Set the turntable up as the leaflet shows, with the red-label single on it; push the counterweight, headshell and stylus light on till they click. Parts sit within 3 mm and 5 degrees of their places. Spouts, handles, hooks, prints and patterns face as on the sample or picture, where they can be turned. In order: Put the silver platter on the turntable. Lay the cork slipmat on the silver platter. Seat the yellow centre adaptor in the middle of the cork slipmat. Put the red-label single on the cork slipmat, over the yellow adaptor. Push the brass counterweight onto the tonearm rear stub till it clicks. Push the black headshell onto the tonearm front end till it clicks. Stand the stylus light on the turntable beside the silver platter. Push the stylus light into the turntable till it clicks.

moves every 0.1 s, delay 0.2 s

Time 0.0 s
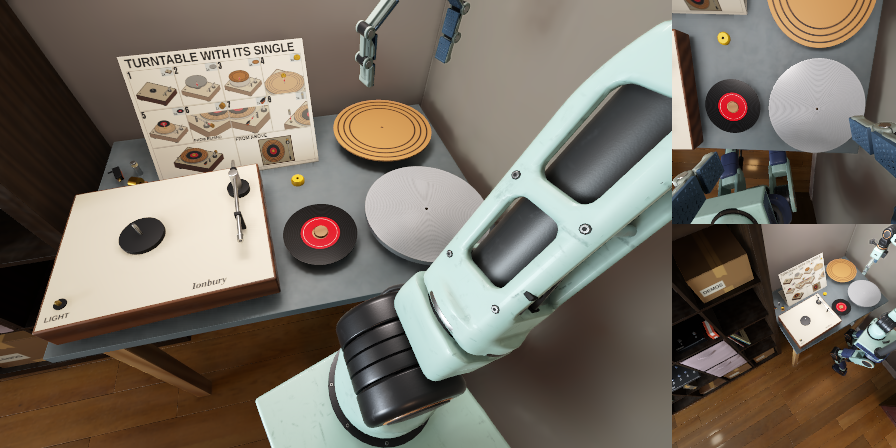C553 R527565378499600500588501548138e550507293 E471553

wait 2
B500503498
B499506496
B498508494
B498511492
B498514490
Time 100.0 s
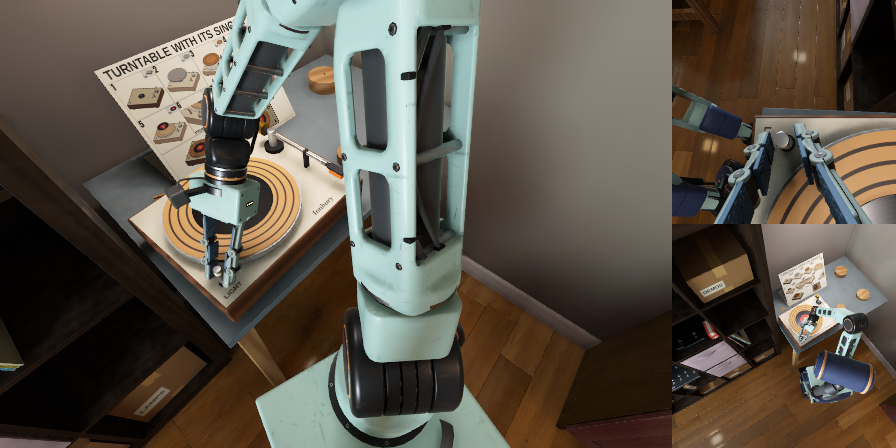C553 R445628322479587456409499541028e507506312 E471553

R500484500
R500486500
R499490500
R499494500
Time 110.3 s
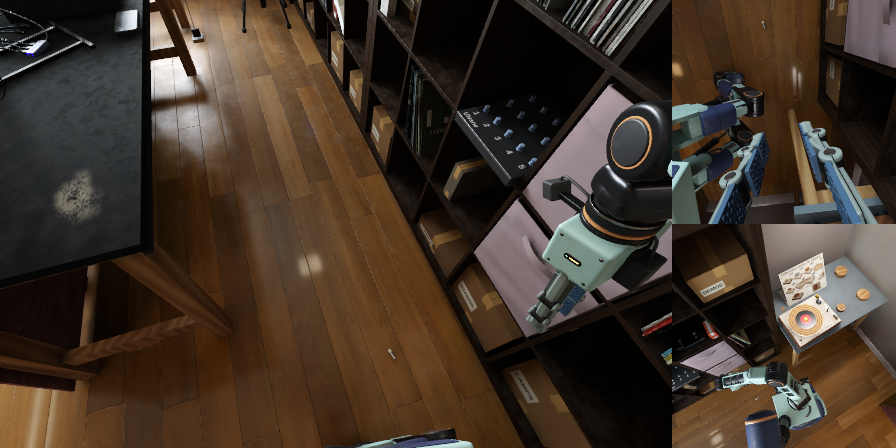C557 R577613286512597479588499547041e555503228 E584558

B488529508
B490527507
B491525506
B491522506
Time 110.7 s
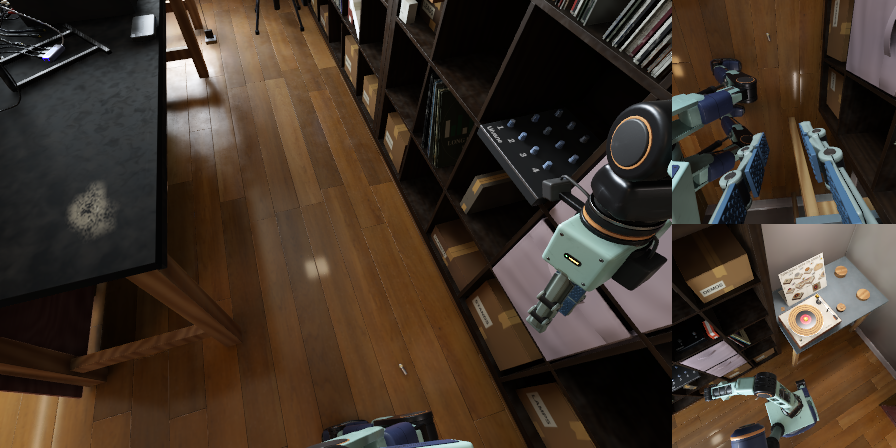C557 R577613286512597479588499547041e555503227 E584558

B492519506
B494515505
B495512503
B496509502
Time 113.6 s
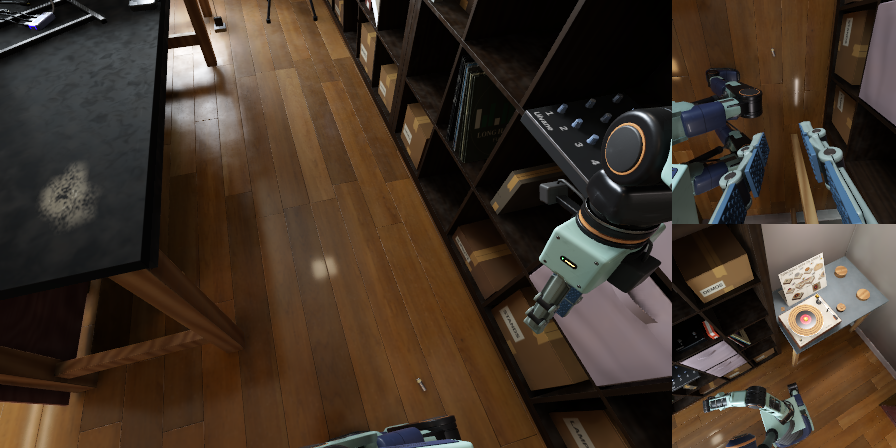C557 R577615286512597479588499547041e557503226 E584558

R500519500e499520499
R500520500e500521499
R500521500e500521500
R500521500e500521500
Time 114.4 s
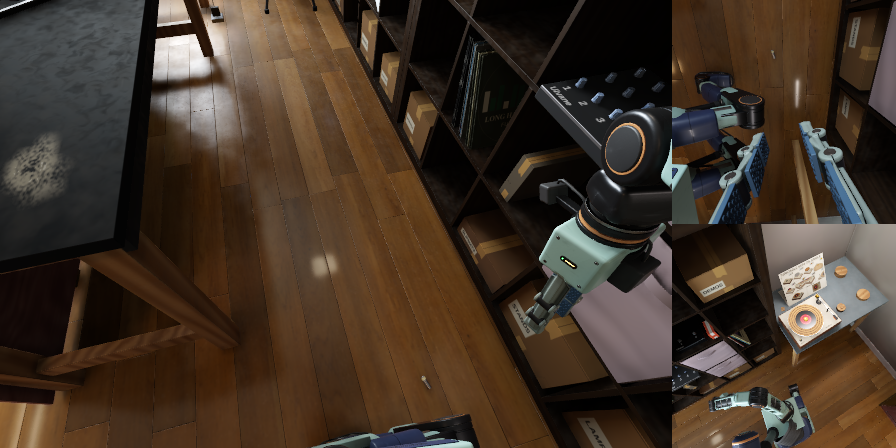C557 R577615286512597479588499547041e557503226 E584558

R500521500e500520500
R500519500e499520500
R500520500e499521500
R500520500e500521499
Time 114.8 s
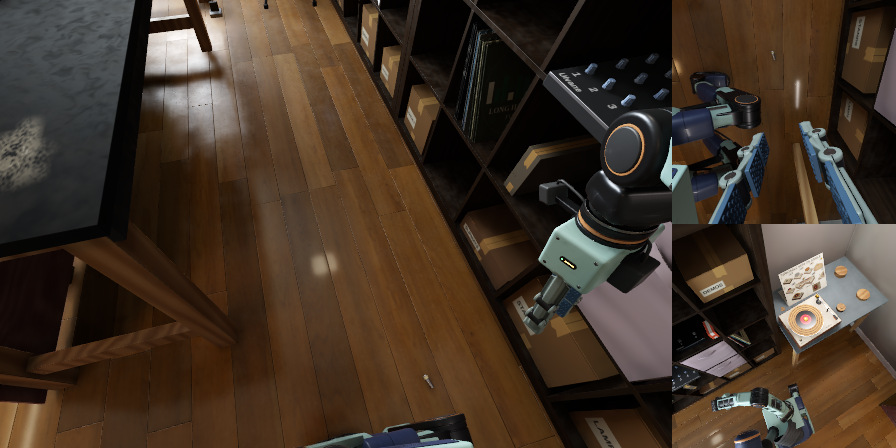C557 R577615286512597479588499547041e557503226 E584558

R500521500e500521500
R500521500e500521500
R500520500e500521500
R500518500e499520499
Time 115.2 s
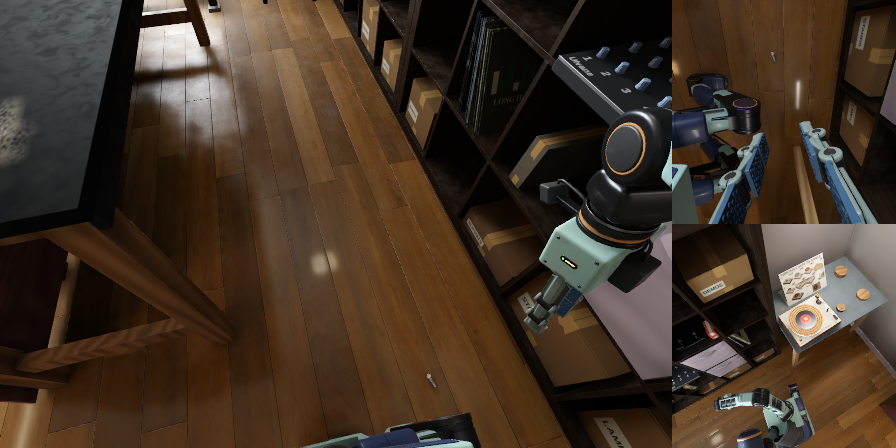C557 R577615286512597479588499547041e557503226 E584558

R500514500e497519498
R500510500e498513498
R500505500e500506500
Re501502501
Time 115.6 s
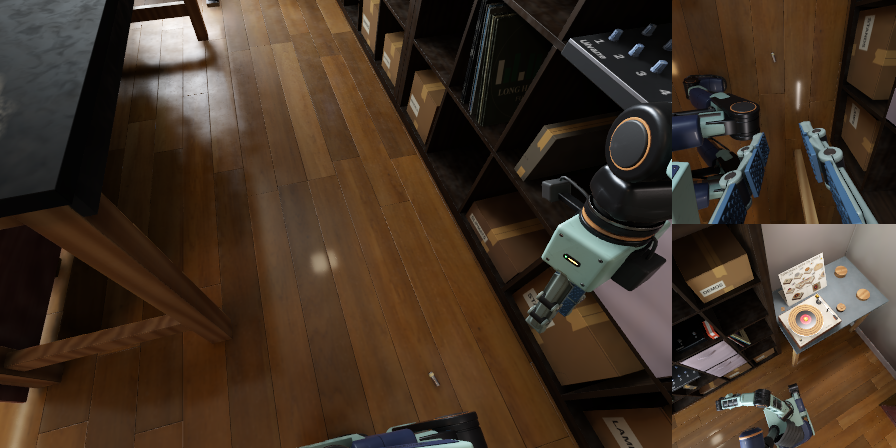C557 R577613286512597479588499547041e556503225 E584558

hold
hold
R500508500
R500516500
R500529500
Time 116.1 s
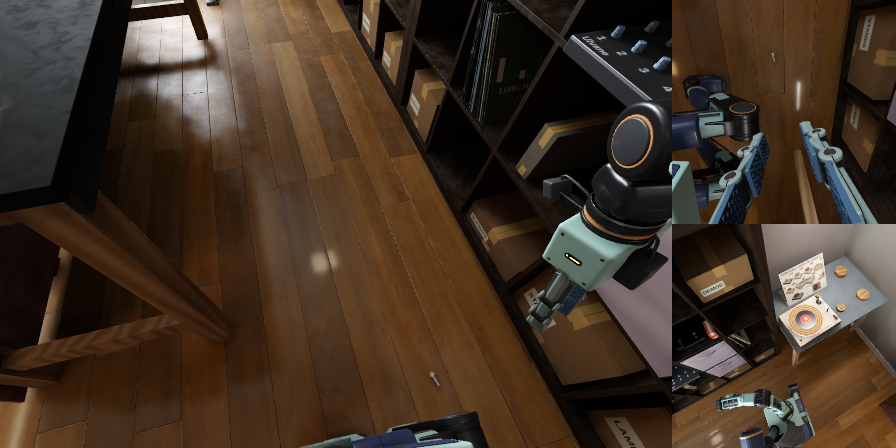C557 R577613286512597479588499547041e556503226 E584558

R500540499
R500549499
R499552499
R500554499
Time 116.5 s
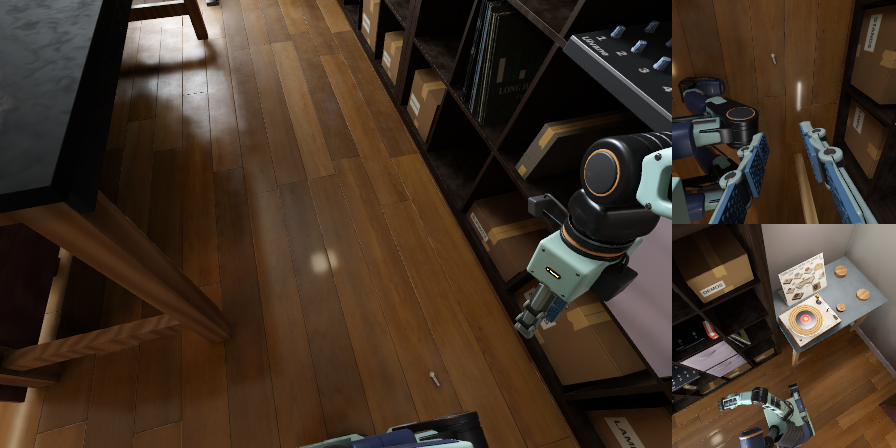C557 R577628286512597479589499547041e564508233 E584558

R500555499
R499553500
R499554499
R500554499501499500500
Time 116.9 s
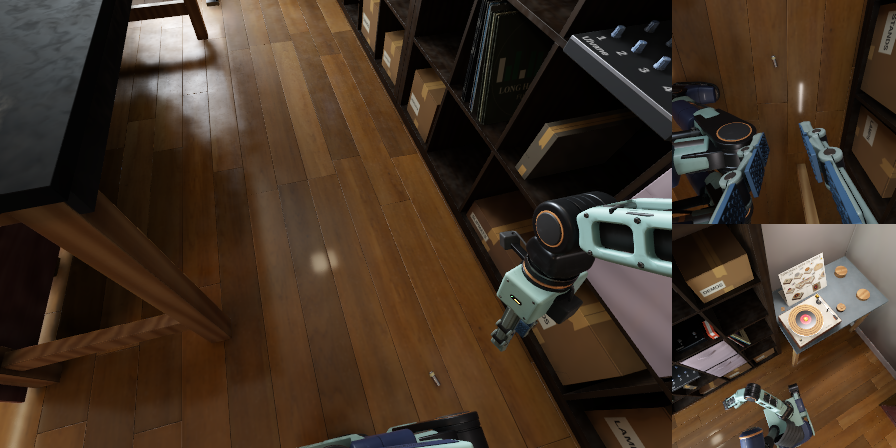C557 R577651286512597478589499546041e573519245 E584558

R500554499
R500553499
R500554499
R500554500
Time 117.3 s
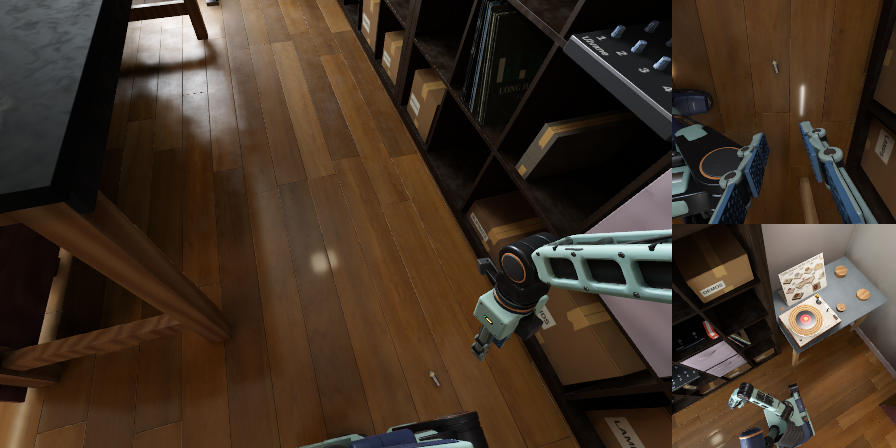C557 R577675286512597479588500547041e577534259 E584558

R499554500e502542527
R499554499e500544525
R500554499e498545523
R500553500e497546520
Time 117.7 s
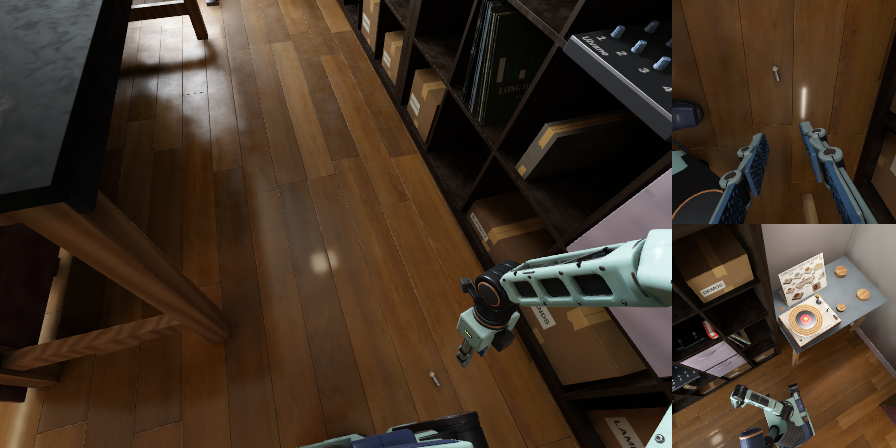C557 R576699286511597479588500547041e579553271 E584558

R500554500
R500554499
R500554499
R500553500501499500500
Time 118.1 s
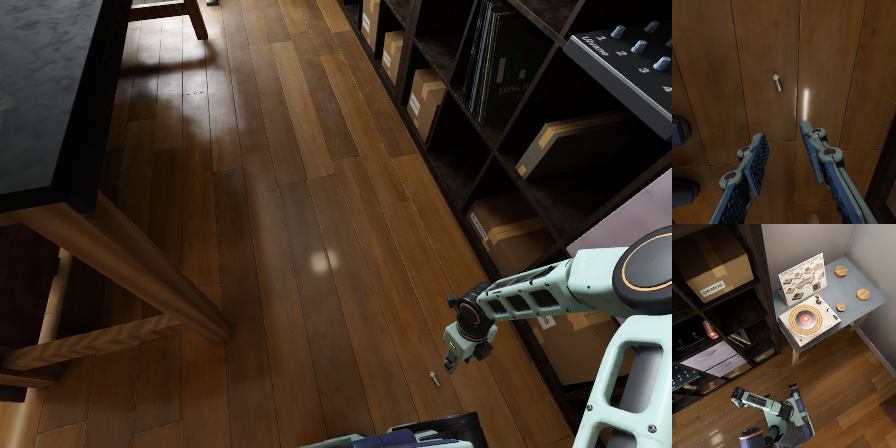C557 R576723285511597479588500547041e578574278 E584558

R500553500
R499553500
R499548500
R500542500
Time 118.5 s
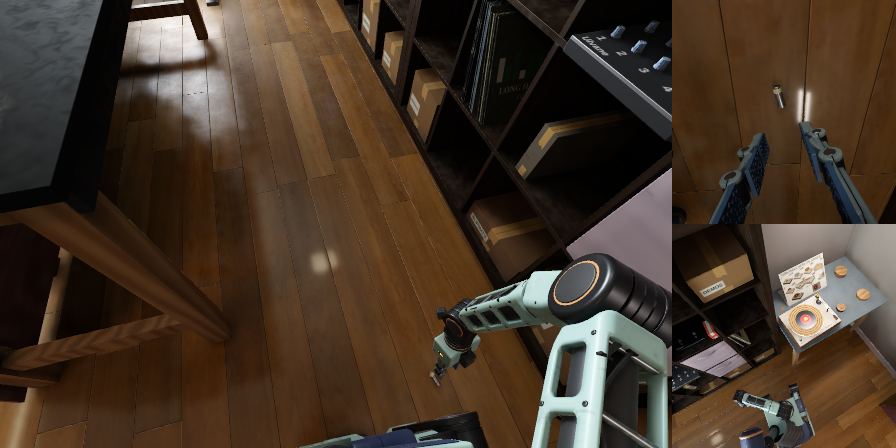C557 R576747285511597479588500547041e576597279 E584558

R500534500
R500524500
R500517500
R500511500
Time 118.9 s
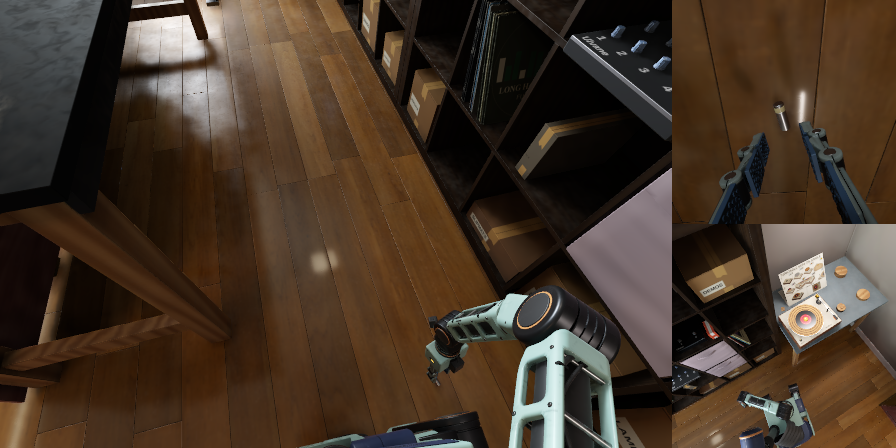C557 R576764285511597479588500547041e574613277 E584558

R500506500
hold
hold
hold
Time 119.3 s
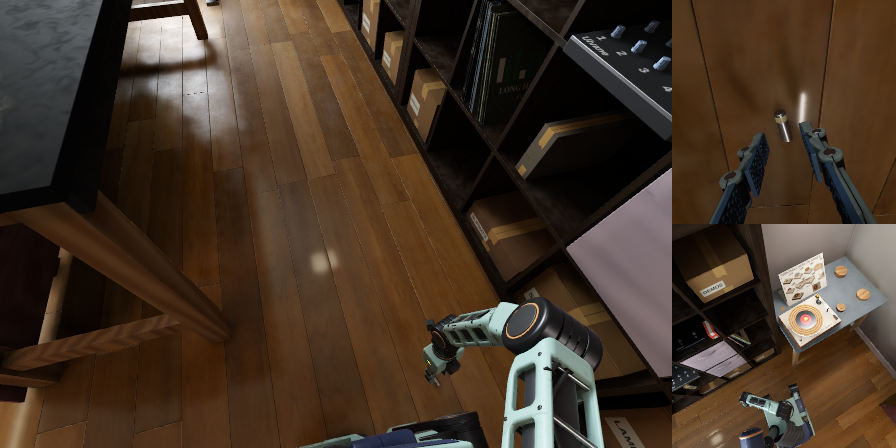C557 R576769285511597479588500547041e573616276 E584558

R501505500500500499500
R501511500499500499500
R500514499
R500514499
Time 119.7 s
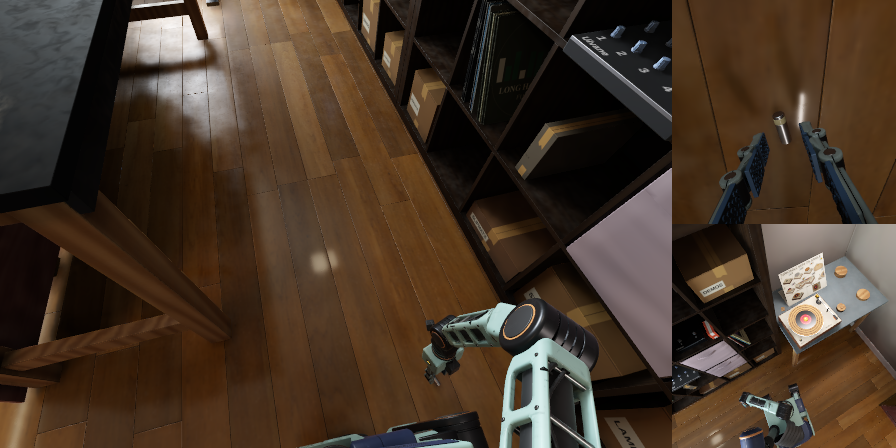C557 R576771285512597479588499547041e572619275 E584558

R500513499
R501510500
R500508500
R500505501
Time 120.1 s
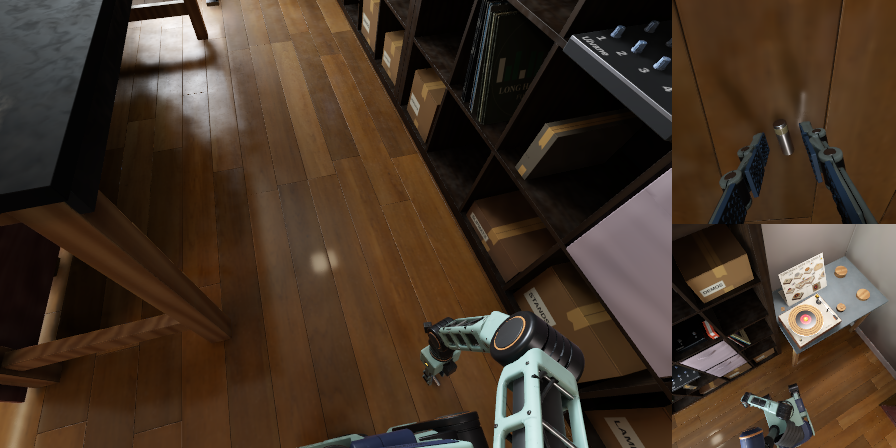C557 R577776285512597478588499547041e571625273 E584558

hold
hold
R500500500500500500467
hold
hold
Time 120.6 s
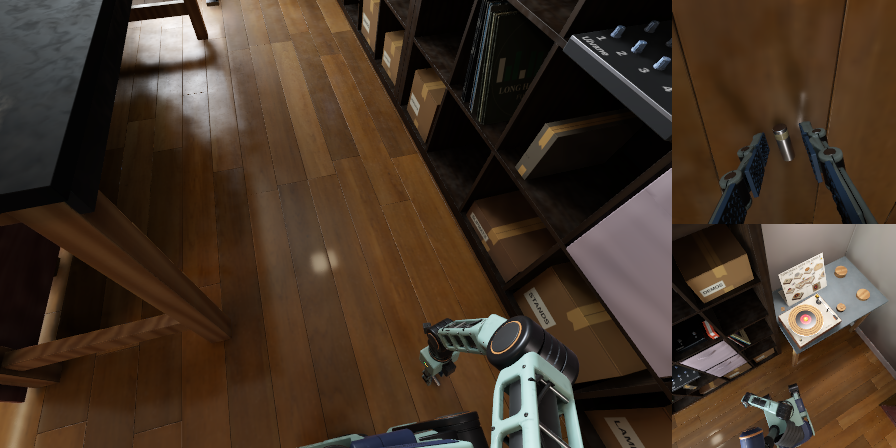C557 R577777285512597478588499547041e571627272 E584558

hold
hold
hold
hold
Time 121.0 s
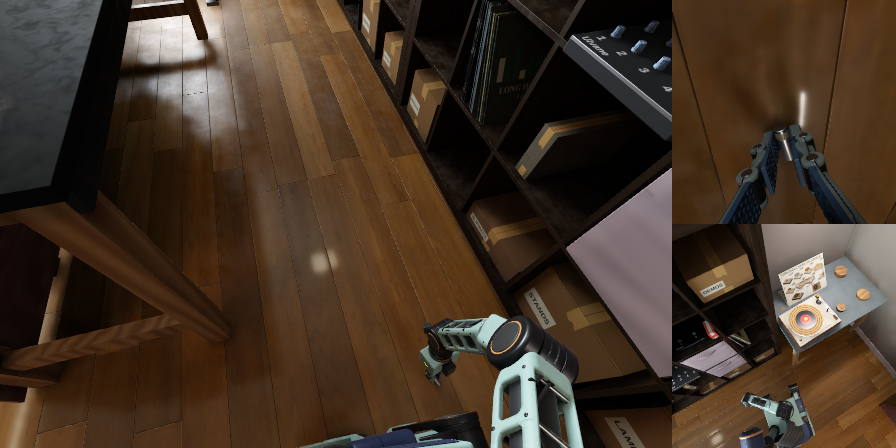C557 R577777285512597478588499547015e571627272 E584558

hold
R500499500
R500496500e502497498
R500491500e502492498
R500486500e500487499
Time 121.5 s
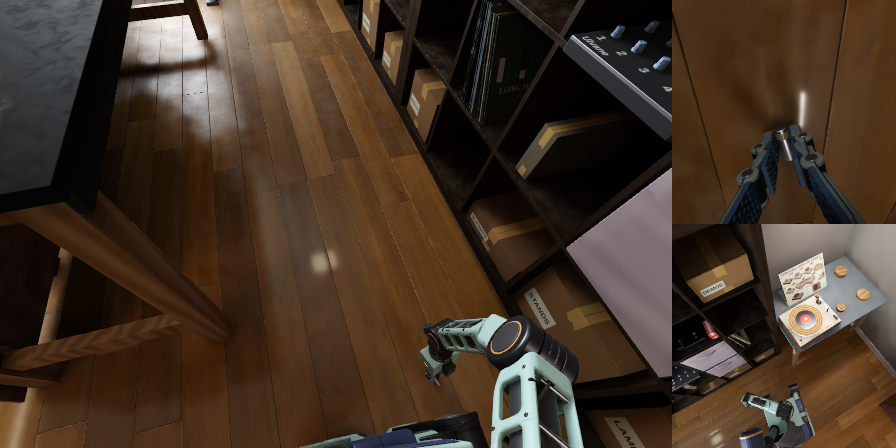C557 R577777285512597478588499547015e571626272 E584558

R500481500e499482500
R500478500e500478500
R500474500e501474502
R500474500e501474502
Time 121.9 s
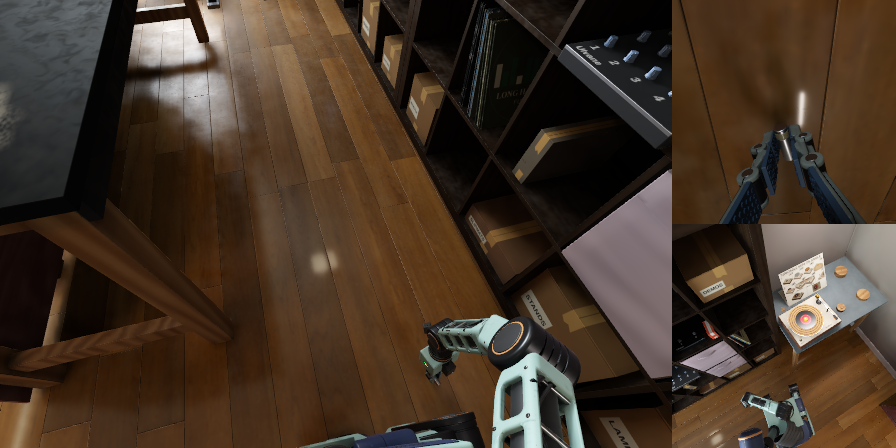C557 R576777285512597478588499547015e571625272 E584558

R500475500e501475501
R500479499e500479500
R500479499e500480500
R500479500e500479500
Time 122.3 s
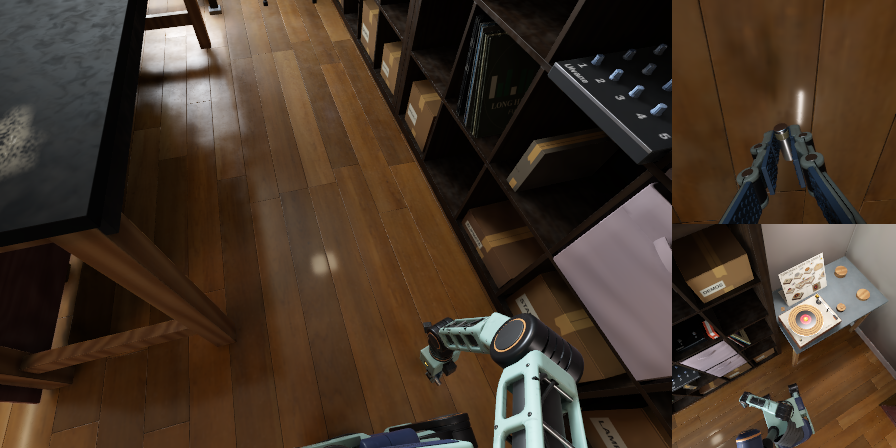C557 R577776285512597478588499547015e572624272 E584558

R500478500e500479500
R500478500e500479500
R500478500e500478500
R500480500e500480499
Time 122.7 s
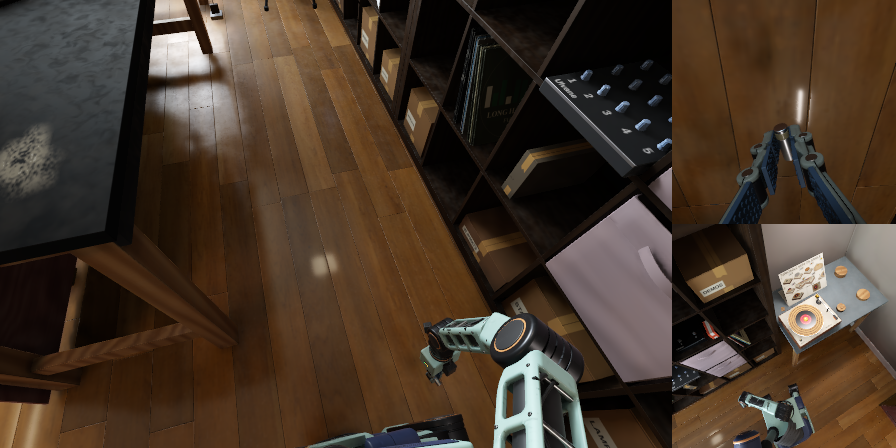C557 R577776285512597478588499547015e572624273 E584558

R500480500e500480499
R500479500e500479500
R500478500e500479500
R500478500e500478500
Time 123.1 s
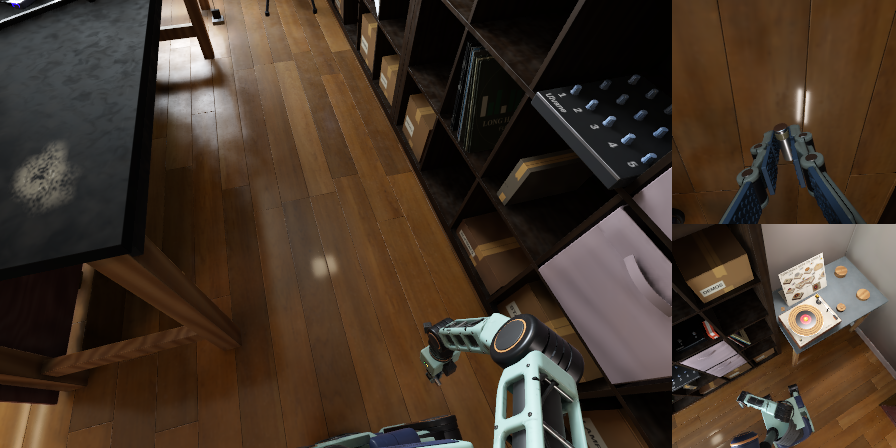C557 R577776285512597478588499547015e572624272 E584558

R500478500e500479500
R500480500e500480500
R500480500e500481500
R500479500e500480500
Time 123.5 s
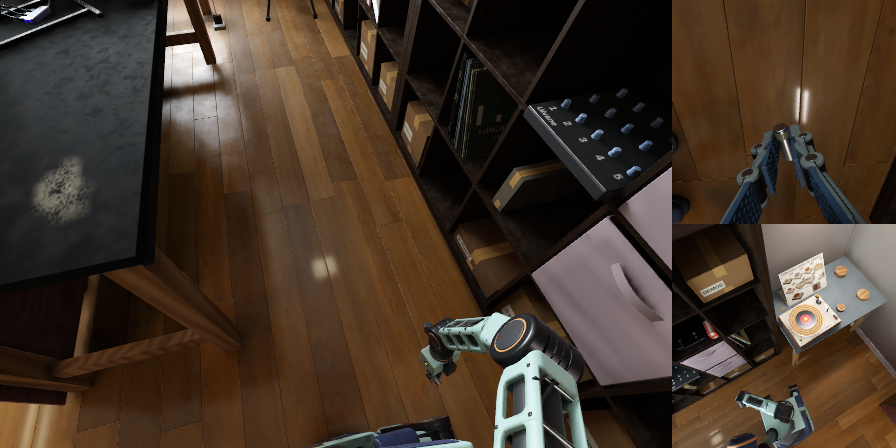C557 R577776285512597478588499547015e572624272 E584558

R500479500e500480500
R500481500e499482499
R500484500e498485497
R500489500e498490497
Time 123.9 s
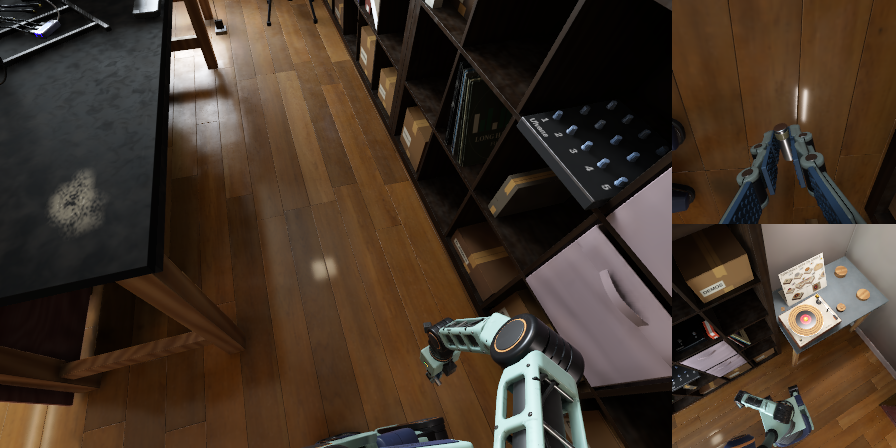C557 R577776285512597478588499547015e572624272 E584558

R500494500e499494499
Re500498501
hold
hold
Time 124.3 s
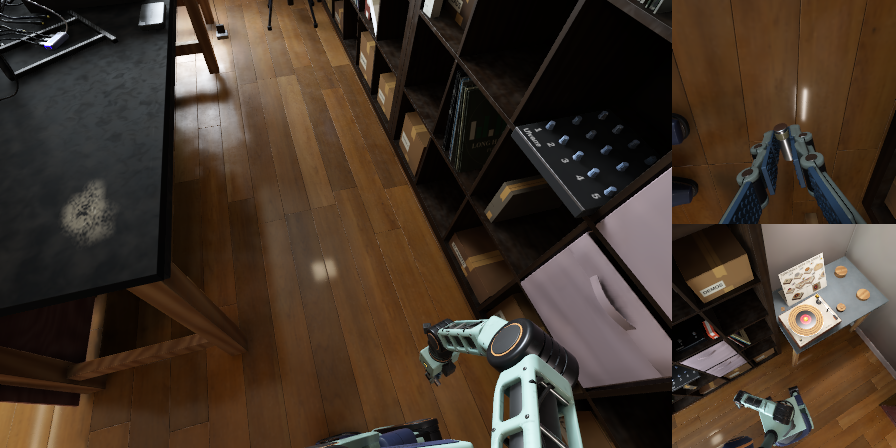C557 R577778285512597478588499547015e571628271 E584558

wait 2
E495500
E481499
E457497
E429494
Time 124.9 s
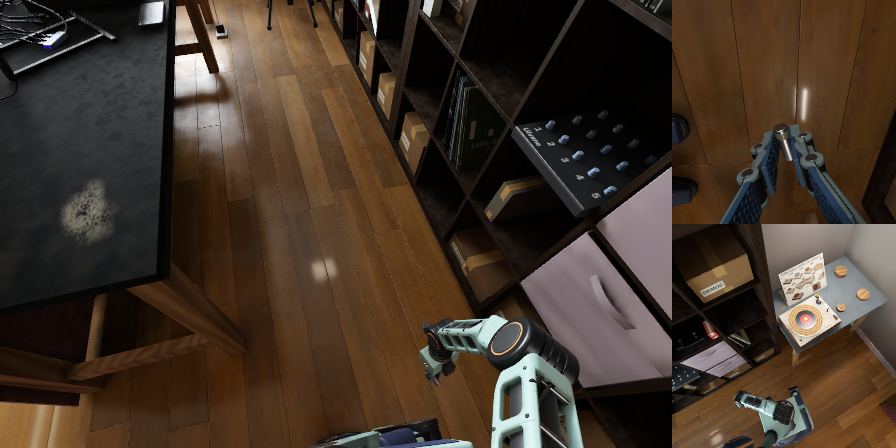C557 R576778286512597478588499548015e571627272 E583558

E401491
E376489
E356487
E340486
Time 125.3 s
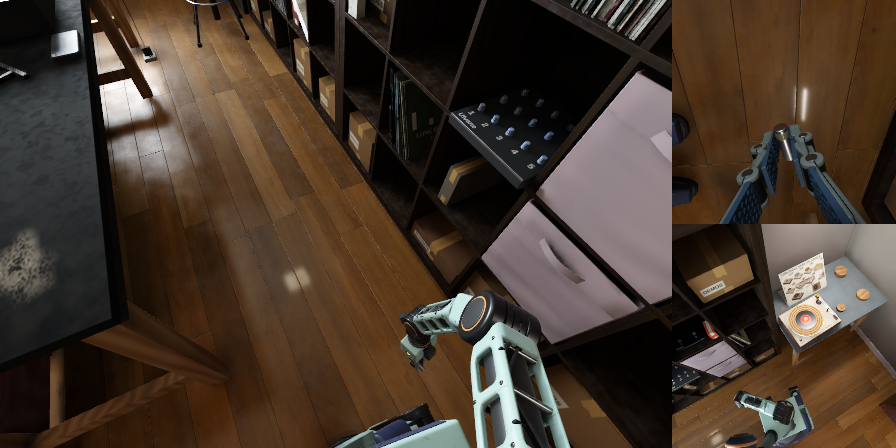C556 R557778307518597483569499573015e556628293 E566556

E331485
E330485
E333485
E343486
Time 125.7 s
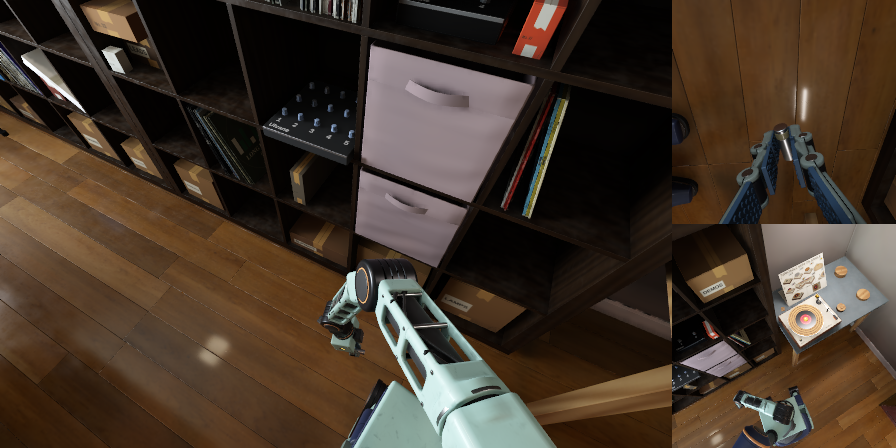C552 R497779327525597499507499600015e505629315 E526553

E359487
E380489
E406492
E435495
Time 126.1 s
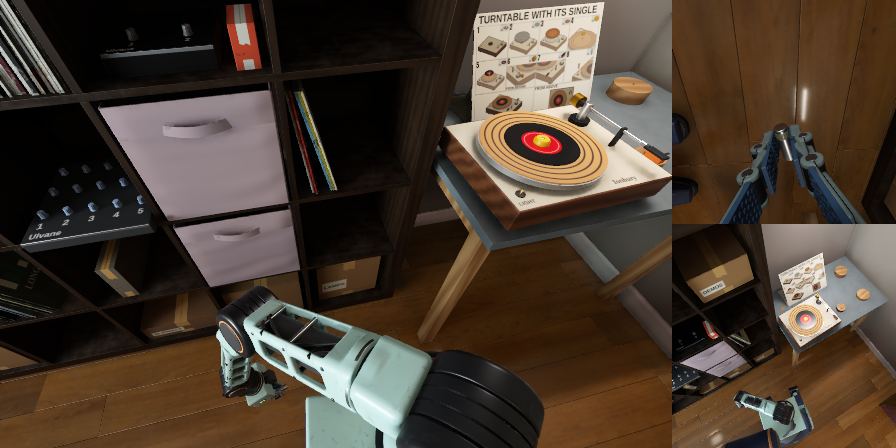C549 R439780305520597515443499582015e453630302 E487549

E463497
hold
hold
hold
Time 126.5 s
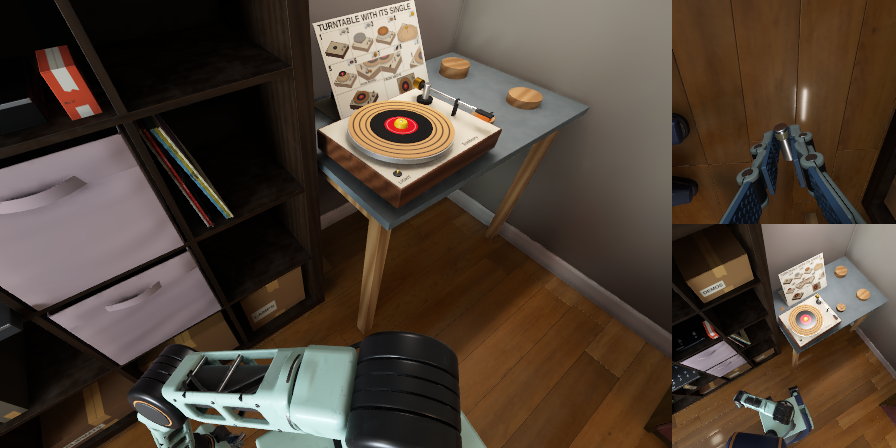C548 R421780286515597520423499563015e435630286 E471548

hold
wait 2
R501492501500502499500
R502481502500504498500
R504465503500508495500
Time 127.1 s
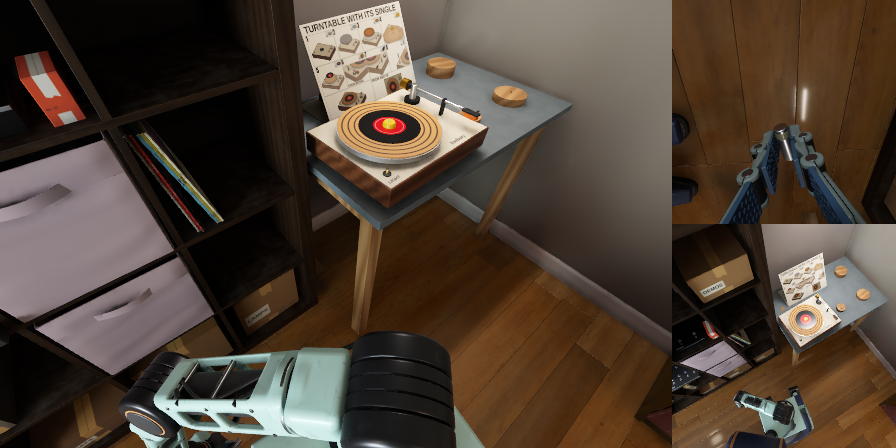C548 R420780285515597520422500563015e434629286 E471548

R507453505499511493500
R510445509497512492500
R514443512495513491500e501452547
R516442515494514491500e509455554
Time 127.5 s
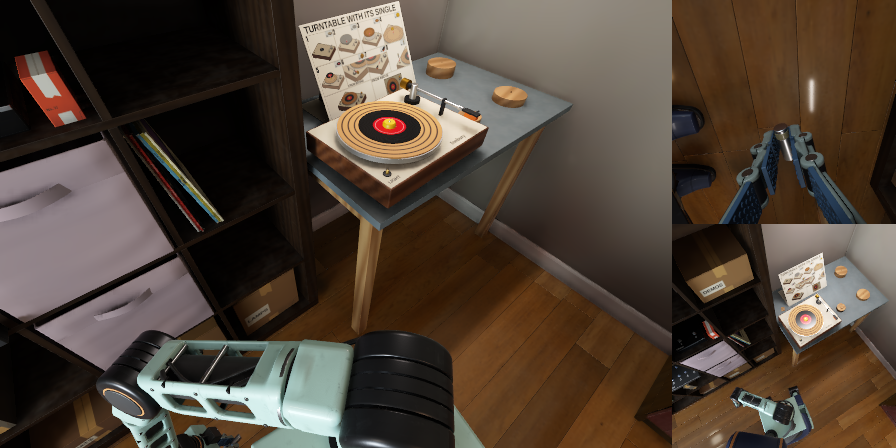C547 R423764287523596516431505572015e429611295 E471548

R518443517493514492500
R521445519492514493500
R522447520491514494500
R524447522490515496500
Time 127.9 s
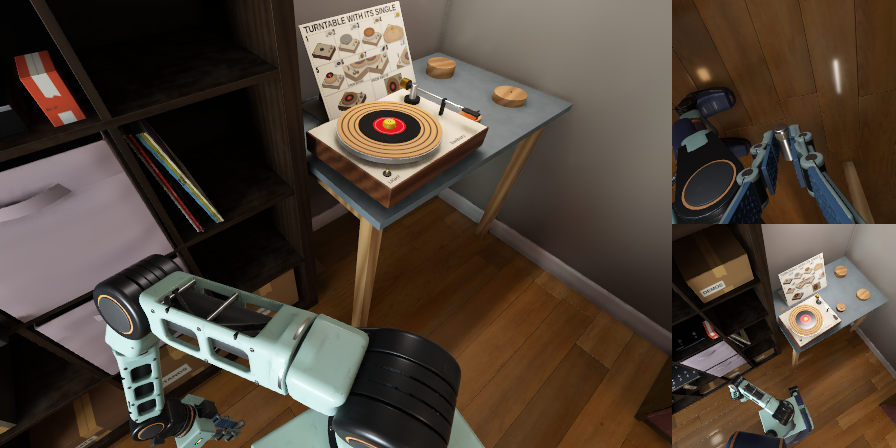C548 R430739294535594502447518583015e435591317 E471548

R524449523489515497500
R525449524488515498500
R526451525487514500500
R527452526487515502500e571471544
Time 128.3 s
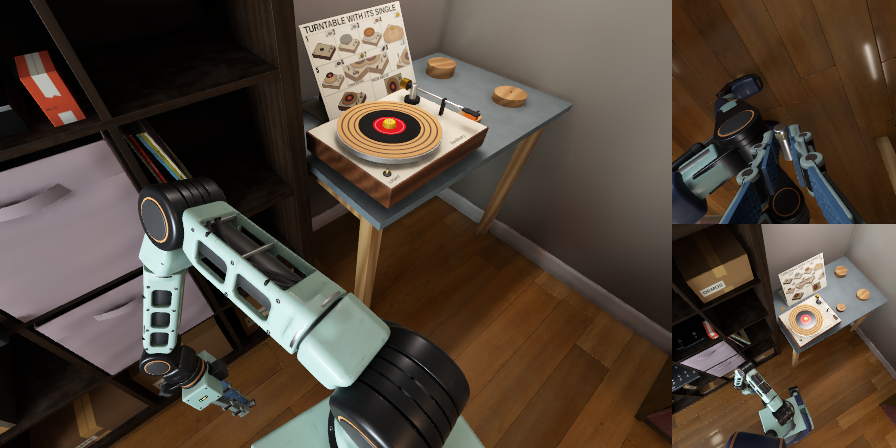C548 R440716304537591481467532589015e454574339 E471548

R528452528488515504500e578472538
R528453528488515505500
R528453529488516507500
R528454530489516509500
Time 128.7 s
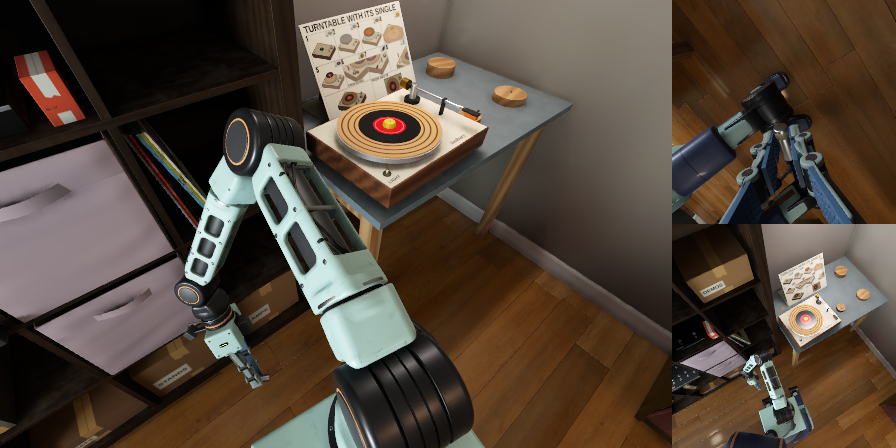C548 R452696316526587459483546587015e487560354 E471548

R529455530490516511500
R529457530492515513500
R529457531493515514500
R528459531495515514500e575490478
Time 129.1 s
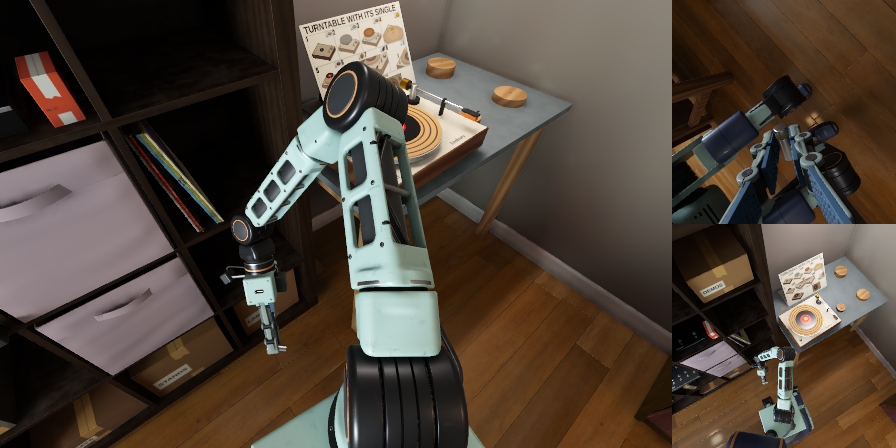C548 R465676328502582443496557582015e523550354 E471548

R528460532496516515500
R527462530498515516500
R527463531500515516500
R527465530502515515500
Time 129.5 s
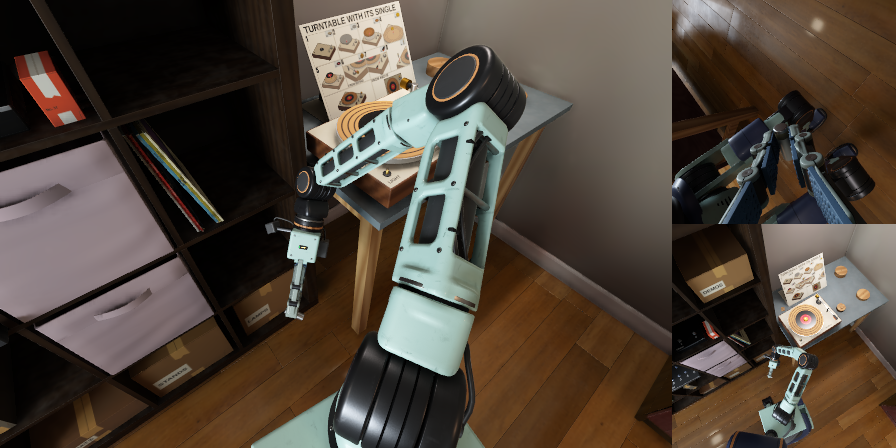C548 R478658341472576442502561579015e553545341 E471548

R527466531503515516500
R526467530505515516500
R526468531506515515500
R527469531508515514500
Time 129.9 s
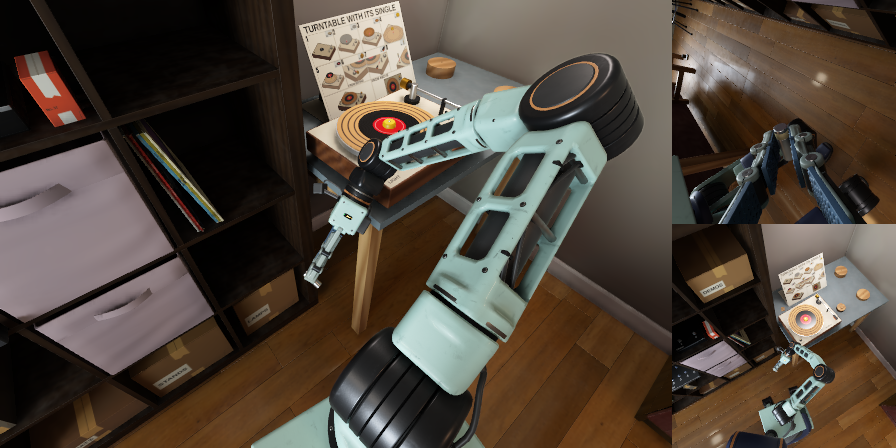C548 R489643354444569455506558581015e572544325 E471548

R527470531509515513500e532508462
R526472529510514512500e528510464
R526473529511514512500
R526474529512515511500
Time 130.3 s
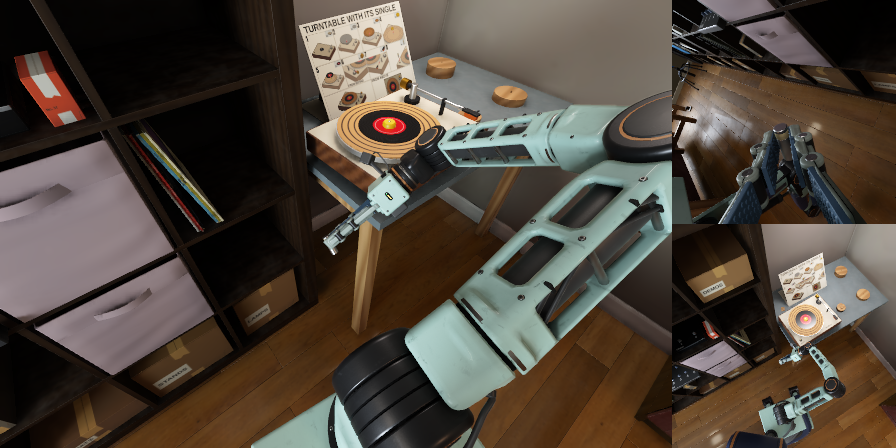C547 R501630366424561477514549586015e584546309 E471548

R526475529513515510500
R525477529513515508500
R527477529514515507500
R527479528514515506500
